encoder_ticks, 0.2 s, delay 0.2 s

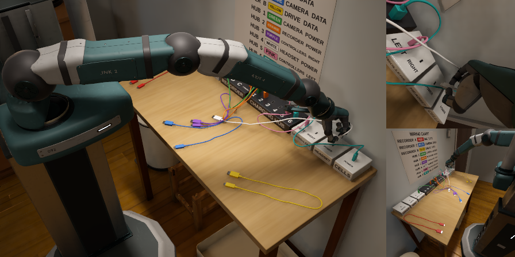R joints -65 82 41 14 -38, 408 713 74, 42 2 -91, -7 100 -1, 1, tips 18 36 106, 18 59 108, 7 46 62. Torso joints 699. Base. Camera 859 -64 897, -63 38 -68, 55 83 -5
1313,2982,2511,2209,1619,1,18,36,106,18,59,108,7,46,62,699,0,0,2048

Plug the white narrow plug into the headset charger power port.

1311,3011,2480,2205,1619,0,19,47,100,20,48,102,6,45,62,699,0,0,2048
